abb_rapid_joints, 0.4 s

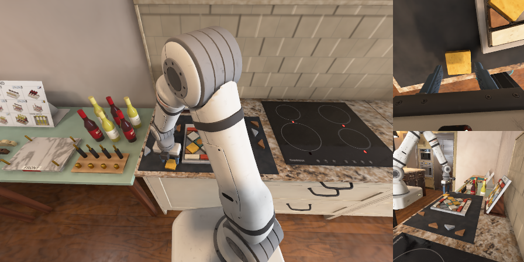R joints -35 25 127 -1 28 51, 398 237 956, 1 0 -100, -26 -97 0, 58. Torso joints 574. Base. Camera 2 144 1603, 66 -5 -75, -8 -100 0
MoveAbsJ [-35.2,25.4,126.8,-0.5,27.5,50.7], vmax, fine, tool0;
g_MoveTo 58.1;
Set_torso [574.2];
Set_base [0.0,0.0,0.0];

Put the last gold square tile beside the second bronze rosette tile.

MoveAbsJ [-35.1,28.0,127.1,-0.6,24.7,50.7], vmax, fine, tool0;
